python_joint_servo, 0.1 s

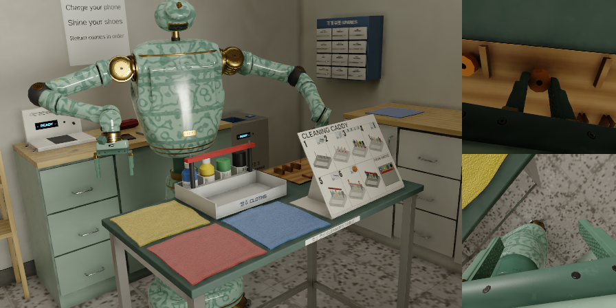R joints 13 81 -45 140 72 -87 103, 273 -332 114, 16 -4 -99, -29 -96 0, 110. L joints 31 74 -55 90 95 -75 44, 362 503 44, 0 1 -100, 14 -99 -1, 29. Torso joints 413. Base. Camera 1879 -486 610, -90 35 -27, 37 93 -5
right.servo_j([0.221, 1.406, -0.778, 2.441, 1.250, -1.520, 1.806])
right.gripper.move(0.110)
left.servo_j([0.542, 1.300, -0.963, 1.569, 1.662, -1.310, 0.759])
left.gripper.move(0.029)
torso.move(0.413)
base.move(0.000, 0.000, 0.000)

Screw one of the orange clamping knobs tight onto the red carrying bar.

left.servo_j([0.569, 1.356, -0.945, 1.637, 1.718, -1.372, 0.795])
left.gripper.move(0.000)
